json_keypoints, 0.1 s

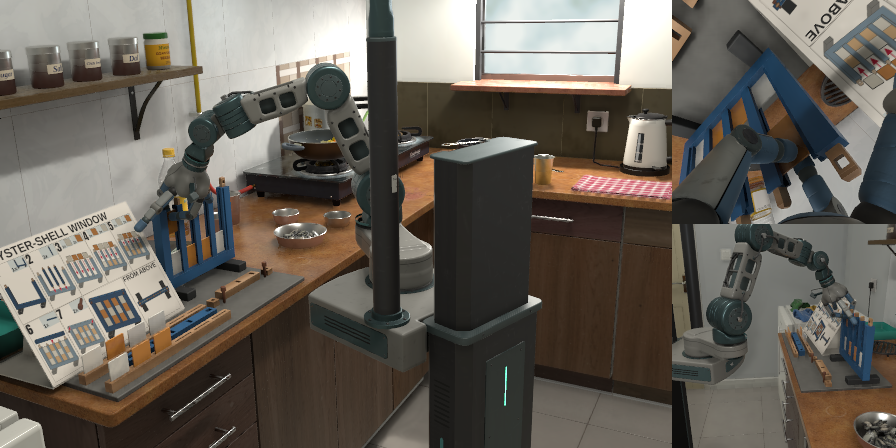R 571 258 1029, 47 16 -87, 82 29 50, 0, tips 0 5 148, 126 0 136, 0 19 158, -127 0 135. Base. Camera -1015 1099 1548, 73 -62 -30, -66 -75 -4
{"arm": {"points": [515.0, 238.8, 1133.0, 563.1, 255.5, 1023.9, 579.5, 261.3, 1033.8], "thumb": [0.0, 5.2, 147.5], "index": [126.2, 0.0, 135.6], "middle": [0.0, 19.5, 157.9], "ring": [-126.6, 0.0, 135.3]}, "base": [0.0, 0.0, 0.000]}

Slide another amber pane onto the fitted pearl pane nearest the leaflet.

{"arm": {"points": [515.1, 237.7, 1099.9, 563.3, 255.0, 990.9, 579.6, 260.7, 1000.8], "thumb": [0.0, 6.6, 146.5], "index": [125.7, 0.0, 136.1], "middle": [0.0, 12.0, 154.6]}}
